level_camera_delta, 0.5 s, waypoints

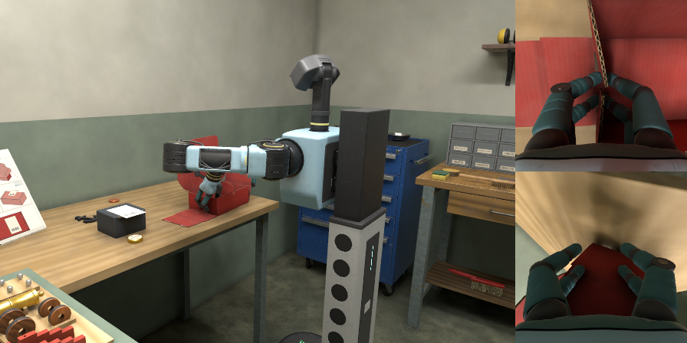R -78 446 1688, -62 77 -14, 70 46 -55, 51, tips 18 -34 131, 19 34 131, -19 34 131, -19 -34 131. L -195 483 1468, -26 93 26, 57 -6 82, 0, tips 18 10 130, 19 -5 129, -19 -8 127, -19 6 128. Base. Camera 508, 1 22 97, 100 -2 0

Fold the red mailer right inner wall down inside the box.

R486481464571417523501t500500500i500501500m500500500r500499499 L499505500499500499500t500494498i500508496m500511494r500487492 B500500500
